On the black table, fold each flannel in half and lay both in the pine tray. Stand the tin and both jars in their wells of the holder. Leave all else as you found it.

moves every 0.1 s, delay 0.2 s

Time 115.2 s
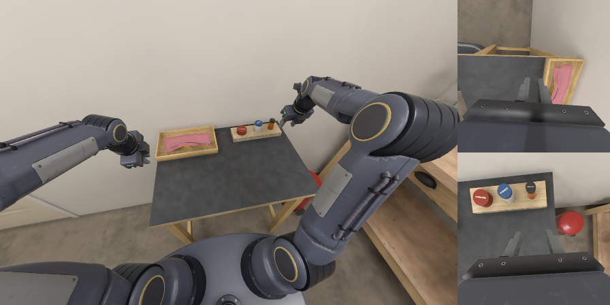C550 R571620388493594533598500519050e568542294 L426620339494594534482466592016e422538246 E490550

hold
hold
hold
hold
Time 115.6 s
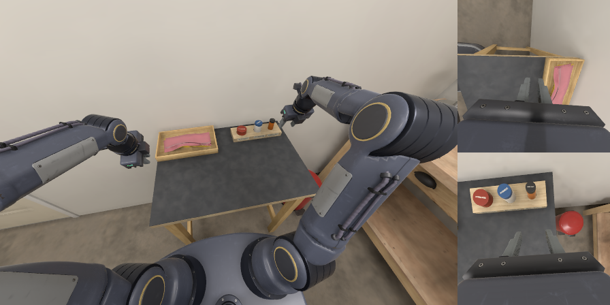C550 R571620388493594533598500519050e568542294 L426620339494594534482466592016e422538246 E490550

done
